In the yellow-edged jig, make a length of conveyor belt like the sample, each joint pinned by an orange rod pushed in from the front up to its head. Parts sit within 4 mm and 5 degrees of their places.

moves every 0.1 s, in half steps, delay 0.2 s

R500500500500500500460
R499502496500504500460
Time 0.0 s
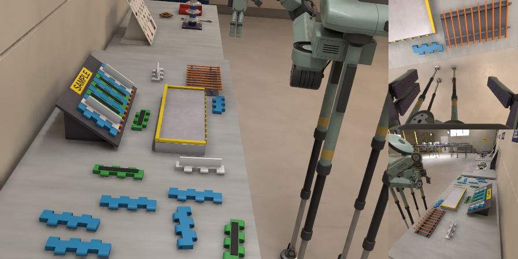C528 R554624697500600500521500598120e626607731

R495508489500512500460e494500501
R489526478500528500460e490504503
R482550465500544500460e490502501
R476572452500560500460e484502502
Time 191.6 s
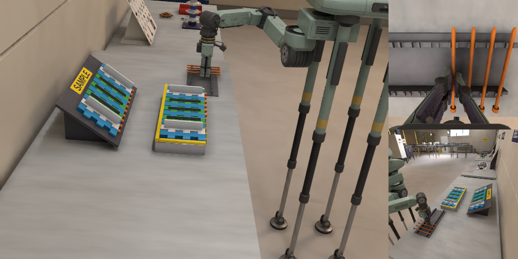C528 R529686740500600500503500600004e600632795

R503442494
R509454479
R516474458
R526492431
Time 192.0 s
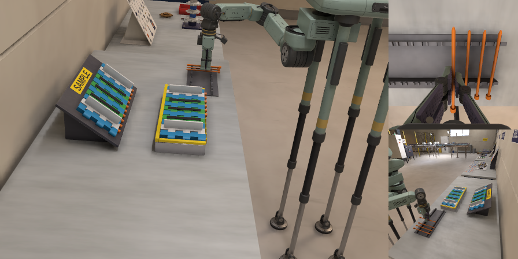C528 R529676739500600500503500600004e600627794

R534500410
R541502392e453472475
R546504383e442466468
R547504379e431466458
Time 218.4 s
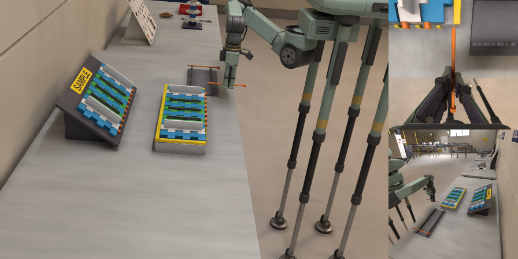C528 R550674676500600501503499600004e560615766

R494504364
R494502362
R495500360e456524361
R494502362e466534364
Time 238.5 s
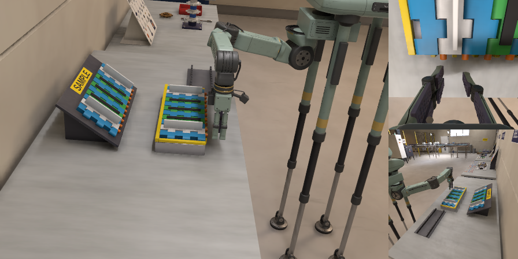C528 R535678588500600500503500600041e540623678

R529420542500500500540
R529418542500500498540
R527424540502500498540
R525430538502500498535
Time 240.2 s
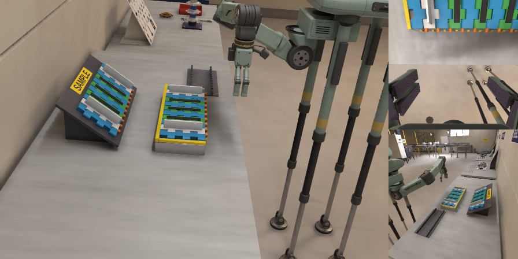C528 R549646604500600500503500600120e543606692

done
